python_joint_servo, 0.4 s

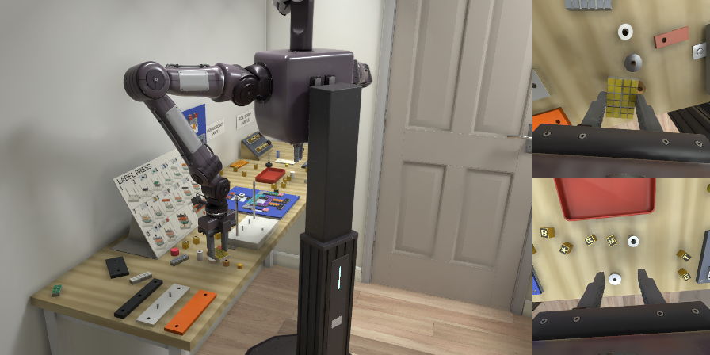R joints 74 61 -97 85 -68 -6 82, 472 -378 112, 0 0 -100, 51 -86 0, 47. L joints 17 101 -122 132 16 -30 -96, 13 350 66, 0 -1 -100, 15 -99 1, 41. Torso joints 899. Base. Camera -1095 1026 766, 74 -58 -34, -61 -79 1
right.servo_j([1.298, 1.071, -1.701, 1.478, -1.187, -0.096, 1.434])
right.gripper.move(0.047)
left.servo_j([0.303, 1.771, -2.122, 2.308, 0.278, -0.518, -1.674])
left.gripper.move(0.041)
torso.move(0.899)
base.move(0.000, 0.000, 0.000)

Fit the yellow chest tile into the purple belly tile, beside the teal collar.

left.servo_j([0.461, 1.858, -1.839, 2.387, -0.240, -0.520, -1.090])
left.gripper.move(0.031)
